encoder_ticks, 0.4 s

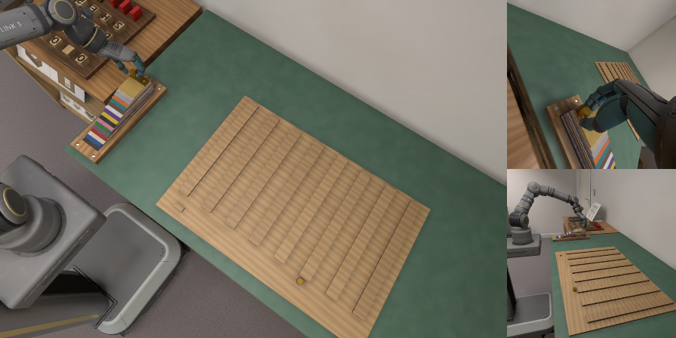R joints -62 40 -55 90 -5 58 83, 526 75 946, -1 0 -100, 42 -91 0, 23, tips 10 22 104, 18 57 105, 4 57 106. Torso joints 511. Base. Camera 246 -505 1702, 30 17 -94, 58 -81 4
1345,2501,1418,3070,1988,2711,2991,23,10,22,104,18,57,105,4,57,106,511,0,0,2048

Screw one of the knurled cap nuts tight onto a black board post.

1329,2470,1418,3112,1966,2655,2953,21,13,23,104,17,56,105,3,55,105,510,0,0,2048
